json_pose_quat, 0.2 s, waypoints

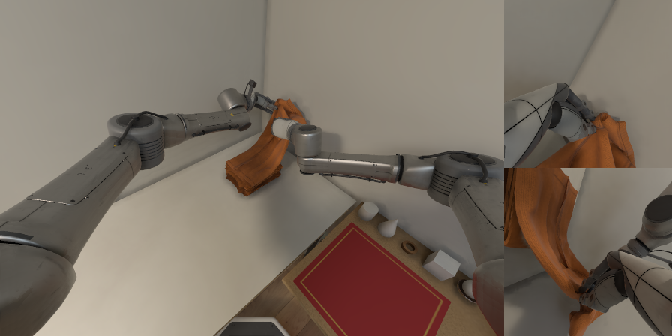R 789 -144 222, 83 -40 -39, 41 91 -6, 0, tips 17 39 135, 26 54 135, 7 56 136, -11 50 130. L 896 -95 254, 12 -88 -46, -98 -19 10, 0, tips 17 -43 135, 27 -58 136, 6 -57 136, -11 -51 132. Base. Head 0 46. Camera 138 -1 671, 69 0 -72, 0 -100 0
{"right": {"position": [0.789, -0.144, 0.222], "rotation": [0.535, 0.159, 0.817, -0.143], "gripper": 0.000, "thumb": [0.017, 0.039, 0.135], "index": [0.026, 0.054, 0.135], "middle": [0.007, 0.056, 0.136], "ring": [-0.011, 0.050, 0.130]}, "left": {"position": [0.896, -0.095, 0.254], "rotation": [0.362, 0.675, -0.523, 0.373], "gripper": 0.000, "thumb": [0.017, -0.043, 0.135], "index": [0.027, -0.058, 0.136], "middle": [0.006, -0.057, 0.136], "ring": [-0.011, -0.051, 0.132]}, "base": [0.000, 0.000, 0.000], "head": [0.001, 0.805]}

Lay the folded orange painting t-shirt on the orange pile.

{"right": {"position": [0.787, -0.144, 0.212], "rotation": [0.561, 0.131, 0.805, -0.141], "thumb": [0.018, 0.057, 0.128], "index": [0.023, 0.044, 0.132], "middle": [0.006, 0.050, 0.133]}, "left": {"position": [0.892, -0.093, 0.246], "rotation": [0.362, 0.671, -0.520, 0.385], "thumb": [0.019, -0.061, 0.129], "index": [0.023, -0.046, 0.132], "middle": [0.006, -0.050, 0.133]}}
